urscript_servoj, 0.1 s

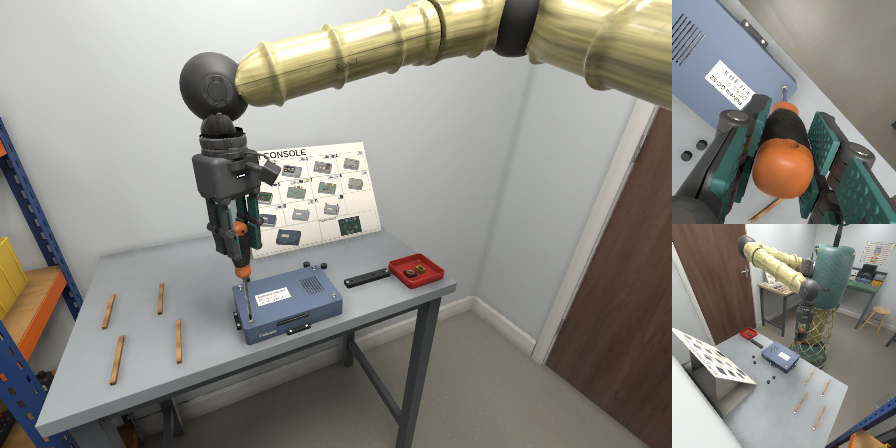R joints 112 39 66 105 104 76 -124, 736 -134 220, 1 0 -100, -7 100 0, 31. Torso joints 664. Base. Camera 329 110 472, 57 -70 -44, -77 -63 1
servoj([1.9515, 0.6791, 1.1458, 1.8245, 1.8078, 1.3300, -2.1594])
rq_move(185)
set_torso([0.664])
set_base([0.000, 0.000, 0.0000])

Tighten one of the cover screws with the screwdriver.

servoj([1.9271, 0.6839, 1.1633, 1.8237, 1.7904, 1.3332, -2.4931])
rq_move(206)
set_base([0.000, 0.000, -0.0002])
